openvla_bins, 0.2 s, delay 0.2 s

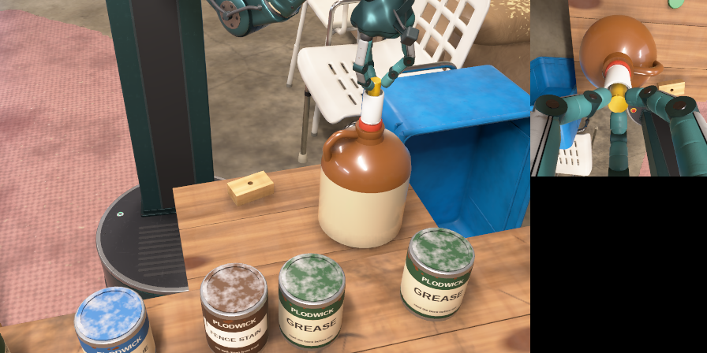R 189 -168 982, 2 77 64, -97 -13 19, 16, tips 0 -17 152, 14 8 152, -13 8 152. Camera 1521, -2 -77 -64

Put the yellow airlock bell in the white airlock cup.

128 128 128 128 128 128 3 128 128 128 128 128 128 128 128 129
